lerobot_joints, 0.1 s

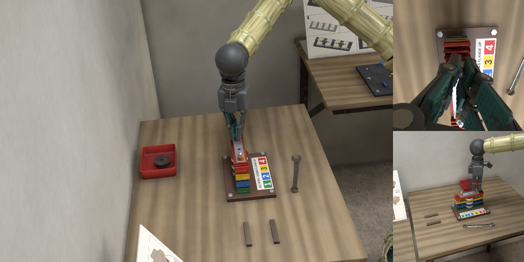R joints 138 35 49 98 -53 -79 166, 740 -181 141, 0 0 -100, -85 52 0, 6. Torso joints 432. Camera 1057 947 951, -14 -82 -56, -96 24 -11
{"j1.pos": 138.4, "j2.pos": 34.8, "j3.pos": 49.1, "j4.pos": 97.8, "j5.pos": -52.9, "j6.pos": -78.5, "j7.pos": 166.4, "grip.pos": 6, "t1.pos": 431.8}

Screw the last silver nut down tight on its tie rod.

{"j1.pos": 138.5, "j2.pos": 34.9, "j3.pos": 49.0, "j4.pos": 98.0, "j5.pos": -53.3, "j6.pos": -78.3, "j7.pos": 166.2, "grip.pos": 17, "t1.pos": 431.9}
